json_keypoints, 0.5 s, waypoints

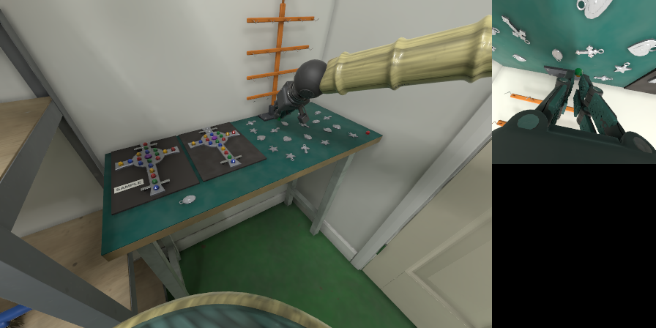R 743 273 79, 53 52 -67, -70 71 0, 11. Camera 123 43 369, 66 39 -64, 51 -86 0
{"arm": {"points": [679.4, 210.6, 159.4, 754.0, 261.9, 79.2, 732.0, 284.1, 79.0]}}

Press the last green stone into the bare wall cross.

{"arm": {"points": [565.3, 356.1, 150.4, 624.3, 424.0, 70.4, 607.8, 435.3, 70.3]}}
